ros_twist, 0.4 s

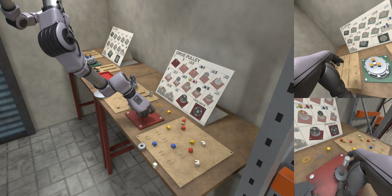R 173 -539 33, 38 12 -92, -7 -98 -16, 27, tips 15 18 108, 23 75 109, 5 44 73, -11 40 65, -27 38 59. L 593 425 260, 0 0 -100, -100 0 0, 96, tips 15 12 123, 26 -105 124, 5 -106 125, -16 -106 122, -40 -102 103. Base. Camera -552 -935 594, 77 40 -50, 46 -89 0

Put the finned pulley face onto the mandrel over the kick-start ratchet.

right_twist: {linear: {x: 0.000, y: 0.000, z: 0.063}, angular: {x: 0.00, y: 0.00, z: 0.00}}
right_gripper: {position: 0.027}
right_thumb: {thumb_x: 0.002, thumb_y: 0.001, thumb_z: 0.000}
right_index: {index_x: 0.000, index_y: 0.000, index_z: 0.000}
right_middle: {middle_x: 0.000, middle_y: 0.000, middle_z: 0.000}
right_ring: {ring_x: 0.000, ring_y: 0.000, ring_z: 0.000}
right_little: {little_x: 0.000, little_y: 0.000, little_z: 0.000}
left_twist: {linear: {x: 0.000, y: 0.000, z: 0.000}, angular: {x: 0.00, y: 0.00, z: 0.00}}
left_gripper: {position: 0.096}
left_thumb: {thumb_x: 0.000, thumb_y: 0.000, thumb_z: 0.000}
left_index: {index_x: 0.000, index_y: 0.000, index_z: 0.000}
left_middle: {middle_x: 0.000, middle_y: 0.000, middle_z: 0.000}
left_ring: {ring_x: 0.000, ring_y: 0.000, ring_z: 0.000}
left_little: {little_x: 0.000, little_y: 0.000, little_z: 0.000}
cmd_vel: {linear: {x: 0.000, y: 0.000}, angular: {z: 0.000}}
